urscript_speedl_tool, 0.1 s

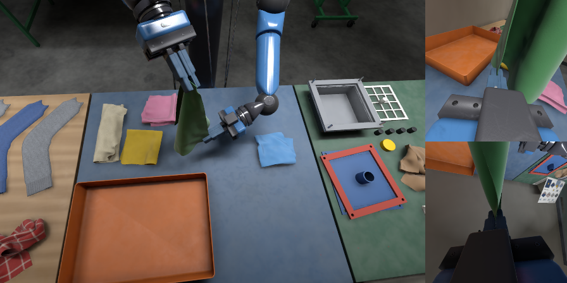R -28 313 255, 47 55 -69, 79 7 60, 6. L 11 565 248, -86 26 -45, -46 1 89, 2. Base. Camera 704, 5 92 39, 100 -6 0

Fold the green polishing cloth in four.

speedl(in_tool([0.003, -0.004, -0.002, -0.04, 0.03, -0.07]), a=5) # right
rq_move(236) # right
speedl(in_tool([0.010, -0.003, -0.009, 0.03, -0.04, -0.05]), a=5) # left
rq_move(255) # left
set_base([0.000, 0.000, 0.00])
